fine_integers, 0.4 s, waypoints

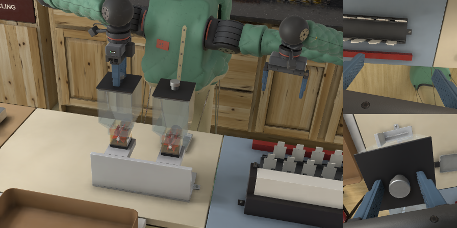R 833 91 380, 1 1 -100, -99 -17 -1, 54. L 573 550 313, 0 0 -100, 0 -100 0, 110. Camera 1925 662 1012, -80 -29 -53, -36 93 4
83339,9143,38000,-23954,20158,-70,5440,57258,55028,31333,31404,10,-24,11000

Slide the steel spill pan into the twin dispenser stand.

82391,8710,46766,-22923,21224,67,5440,57277,55053,31303,31403,10,-19,11000
